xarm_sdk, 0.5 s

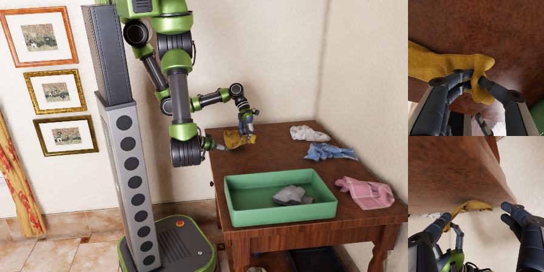R 319 -64 824, 69 46 -56, -55 84 0, 89, tips 0 -54 145, 12 52 147, -12 53 146. L 486 -86 844, 0 -12 -99, -1 -99 12, 3, tips 0 10 142, 12 -10 144, -12 -10 144. Base. Camera -327 -1252 1542, 39 81 -43, 89 -46 -5
right.set_servo_cartesian([318.6, -63.7, 823.6, -180.0, 56.2, -146.7])
right.set_gripper_position(602)
right.move_thumb(0.0, -53.8, 145.4)
right.move_index(11.5, 52.4, 146.9)
right.move_middle(-11.5, 52.8, 146.4)
left.set_servo_cartesian([485.7, -86.4, 844.3, 173.3, 0.1, -0.6])
left.set_gripper_position(20)
left.move_thumb(0.0, 10.1, 142.1)
left.move_index(11.5, -10.1, 144.4)
left.move_middle(-11.5, -9.9, 144.1)
base.move(0.0, 0.0, 0.0)

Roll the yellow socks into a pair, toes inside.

right.set_servo_cartesian([318.5, -63.6, 823.5, -180.0, 56.2, -146.7])
right.set_gripper_position(601)
right.move_thumb(0.0, -54.0, 146.1)
right.move_index(11.5, 52.7, 146.9)
right.move_middle(-11.5, 52.6, 147.1)
left.set_servo_cartesian([480.6, -67.8, 906.4, 168.2, 0.0, -0.5])
left.set_gripper_position(0)
left.move_thumb(0.0, -12.9, 129.0)
left.move_index(11.5, 9.6, 135.2)
left.move_middle(-11.5, 8.7, 135.0)
